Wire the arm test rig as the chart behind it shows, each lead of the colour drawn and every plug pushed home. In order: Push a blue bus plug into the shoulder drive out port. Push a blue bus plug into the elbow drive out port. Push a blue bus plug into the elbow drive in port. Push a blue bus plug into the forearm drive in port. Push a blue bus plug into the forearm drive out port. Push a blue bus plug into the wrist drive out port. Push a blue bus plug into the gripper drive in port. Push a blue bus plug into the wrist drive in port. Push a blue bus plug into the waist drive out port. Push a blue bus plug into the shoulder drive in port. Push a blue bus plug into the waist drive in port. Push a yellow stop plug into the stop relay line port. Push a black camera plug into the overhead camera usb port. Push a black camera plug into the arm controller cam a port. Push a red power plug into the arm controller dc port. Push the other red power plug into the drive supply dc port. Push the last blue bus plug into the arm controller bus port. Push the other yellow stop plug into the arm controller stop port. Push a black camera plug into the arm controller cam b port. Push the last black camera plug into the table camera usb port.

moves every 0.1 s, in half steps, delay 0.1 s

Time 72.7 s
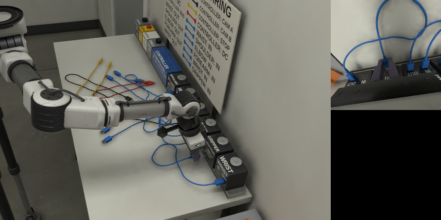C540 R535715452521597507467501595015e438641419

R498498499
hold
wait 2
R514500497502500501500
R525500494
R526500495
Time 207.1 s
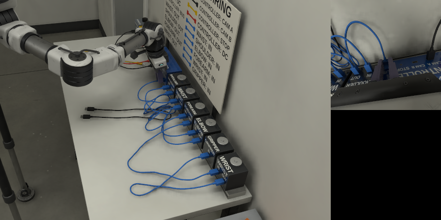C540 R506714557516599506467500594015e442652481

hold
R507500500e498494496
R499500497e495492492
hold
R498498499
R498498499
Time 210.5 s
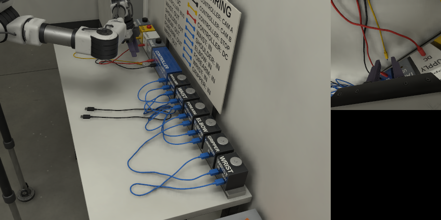C540 R478712604529595493523500597030e457651517

hold
R503512499500502500500
R506528501
R512544500499504502500
R514550500
R513546498e498520503
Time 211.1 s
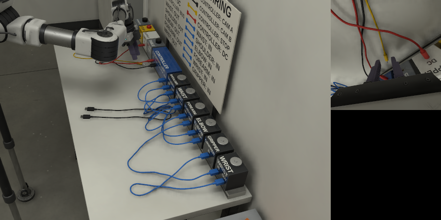C540 R479717604529596493524500597030e457653518

R508534498e498512499
R506516499e499502497
hold
hold
R500500500
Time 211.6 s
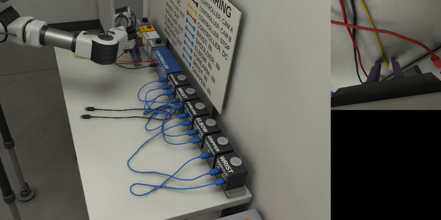C540 R481724603528596492525501597030e456656518

hold
R500500500500500500470
hold
hold
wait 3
R497490501
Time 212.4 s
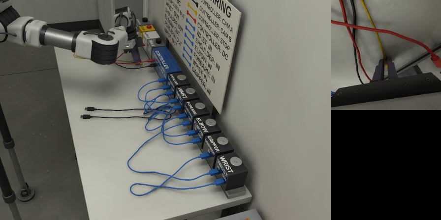C540 R481724603528596492525501597010e456656518

R493474500
R493450493
R498430477
R508426456500494500500e493458446
R517442431502480501500e482462418
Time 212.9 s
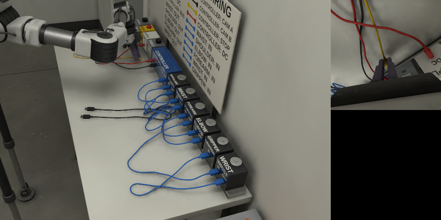C540 R480713601528596493525500597010e456650513

R526468413500466500500e470478397
R529488403500456500500e459486388
R529502400500452500500
R530504399498452499500
R534508408499454497500e444500409
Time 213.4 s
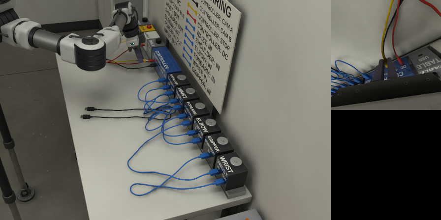C540 R487707578529596503492499600010e445647486

R539522425499460497500
R543530454499472497500
R537534483
R525524501
R511512505
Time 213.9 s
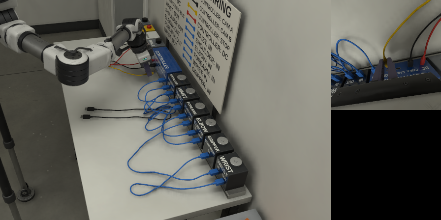C540 R496713566529595510468500595010e440650478

hold
hold
hold
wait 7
R511500497501498498500
R520500494
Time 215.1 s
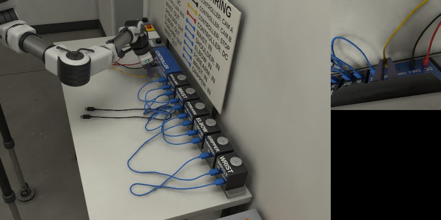C540 R497714566530595510468500595010e440651479

R524500496
R521500501
R519500507
R522500506
R524500508e510492514
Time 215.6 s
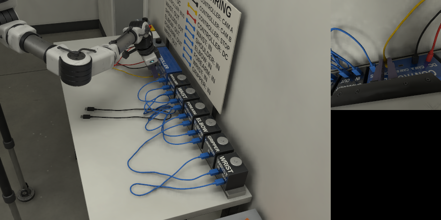C540 R501714566529595510467500595010e441651480

R524500508e509496512
R525500506e506496509
Re502502504
R518502504
hold
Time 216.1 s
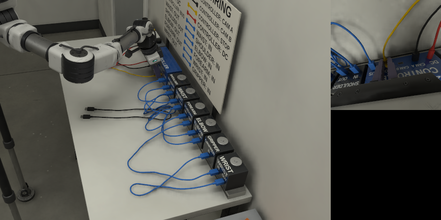C540 R504714567528595510467500595011e442650482

hold
R506500501
R501500498
R499500497
hold
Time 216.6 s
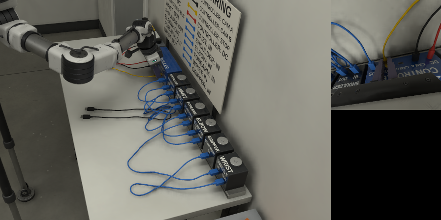C540 R504714567530595510467500595011e442651481

hold
R499498497500500500520
hold
hold
hold
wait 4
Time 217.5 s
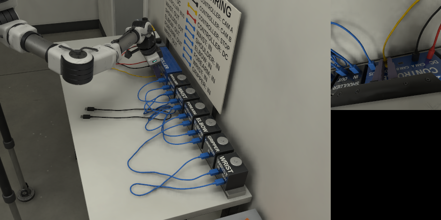C540 R504714567530595511467499594011e442651481

hold
hold
hold
hold
R491482499
R480466495498498499500
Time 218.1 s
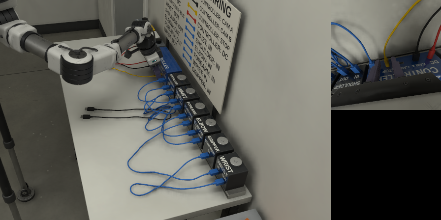C540 R503713566530595511467500595031e441650481

R457458478496486500500
R436466463489470503500e466466453
R432482451482450506500e462466451
R440494449480436506500
R445500447479426508500
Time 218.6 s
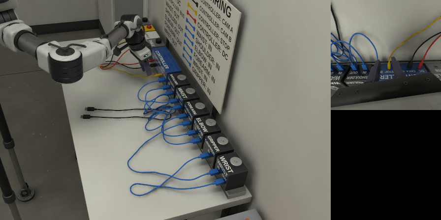C540 R491706559526596510445507583031e436644473

R447502446479424508500e463474465
R448502447480424509500e461474464
R448502447483424508500e461478469
R448500447485422509500e457484466
R449500445486422510500e458488469
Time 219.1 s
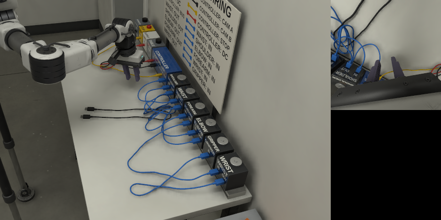C540 R476706544513599507404511525031e423638462

R449500445489422510500e455486470
R448500447491422511500
R447502446491422511500
R448500447494422510500
R448500447495422511500
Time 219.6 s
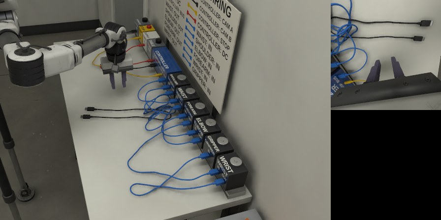C540 R464706530501600504409503458031e411636454

R448500447497422512500e453492478
R448500447499422513500e449492476
R448500447502422513500e446498476
R448498447503422514500e449500480
R448500447505422515500e449500483
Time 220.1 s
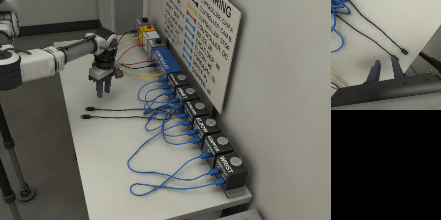C540 R451706517489599501455496411031e398635448

R450506448508424514500e450506486
R454512453509432512500e451510484
R467526466506452509500
R484534481504472505500
R494528494501488503500
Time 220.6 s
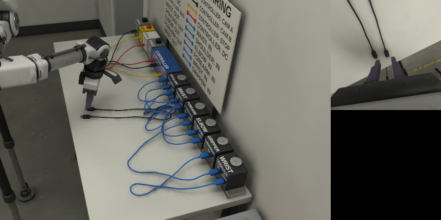C540 R441710507480598500503500400031e388639445

R499510497
hold
R500500500
hold
hold
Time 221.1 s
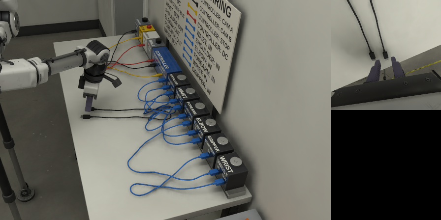C540 R441712507480598499504500400031e389639445

R498514499
R496528500
R491546499
R490552501501502498500
R490548501
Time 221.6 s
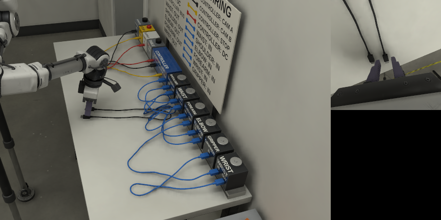C540 R440720507480598499504500400031e388644445

R493534500
R497518501
hold
R500504500
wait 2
R500504500499500502470
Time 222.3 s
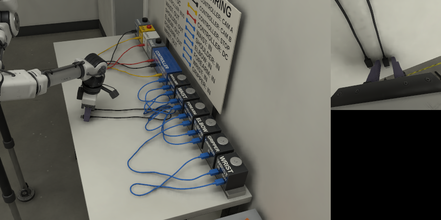C540 R439724507481598500504500400030e387646445

hold
hold
R500504500500500500500
hold
hold
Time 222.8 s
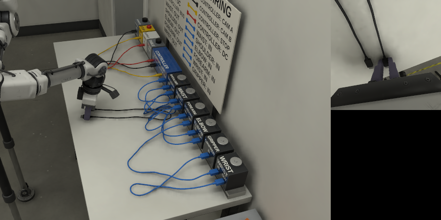C540 R439724507480598500503501400015e387646445

R502494501e507486500
R506474501e506480499
R514446508
R521422523500502500500
R531422541497518498500
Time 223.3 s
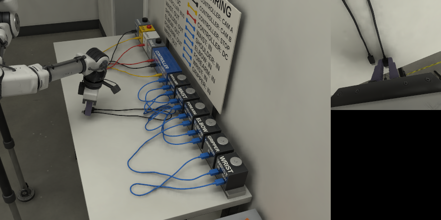C540 R440717508480598500504500400015e389643445

R541438556493542493500e558464520
R546460562492562490500e564470526
R545478561492572490500e561478526
R543486560493576489500
R541490559493576489500
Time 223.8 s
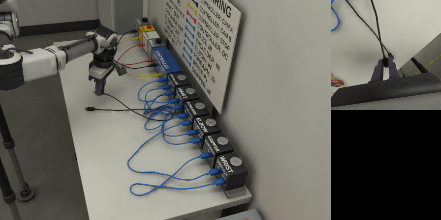C540 R452705523487599501454495411015e405635451

R541492559496576488500
R542492557497578489500e553488533
R544494558499578490500e551486532
R544496558499578490500e552486534
R541498559501578491500e551494536
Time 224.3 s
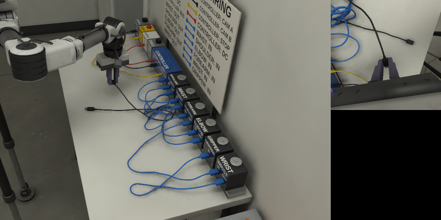C540 R462703538497600503409498458015e418632459

R542500557502578489500e548496537
R542500557504578490500e547498538
R542504557505576491500e546500540
R541506559508576491500e545504542
R542508557508578491500e543506541
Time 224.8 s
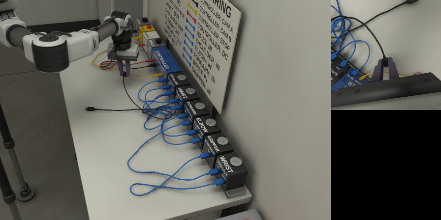C540 R472703551506600504402505517015e428632467

R541510559510578492500e542506542
R543510560511576493500
R541512559514576492500
R542512557516576493500
R545518556516572493500e536520548
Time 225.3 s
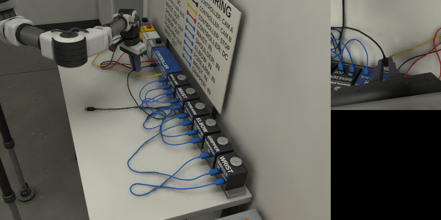C540 R483706567516598506439505579015e440636480

R550526552513562494500e535518550
R549532542510544495500
R541534525507524497500
R528526512
R513514506
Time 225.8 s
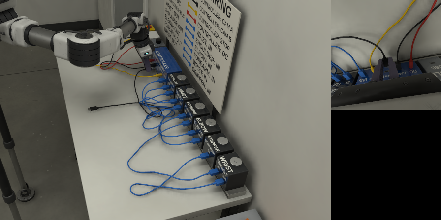C540 R494714576521597507468500595015e447641489

hold
hold
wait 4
R510498495
R521496489
R524496491
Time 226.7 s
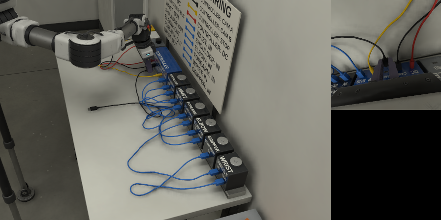C540 R496714575522597507468500595015e447642489

R519498500
R517500506
R516500508
R521500508
R522500506
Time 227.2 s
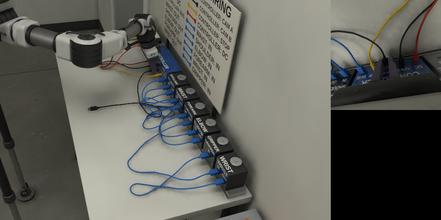C540 R500714575520598507468500595015e448642491

R520500505
hold
hold
R506500499
R499498497e495492490
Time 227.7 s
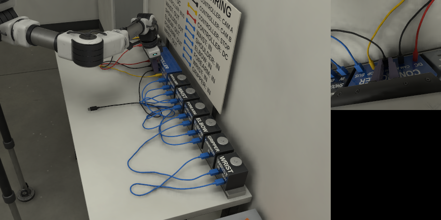C540 R501714576520598506468500595015e448643492

Re497494493
R499498497
R499498497
hold
hold
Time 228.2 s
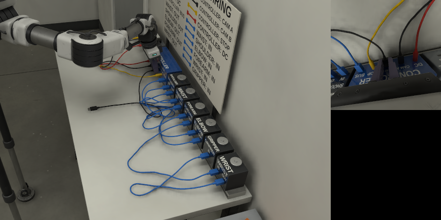C540 R501714576521597507468500595015e448642491

R499498497500500500515
hold
hold
hold
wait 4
R492482497
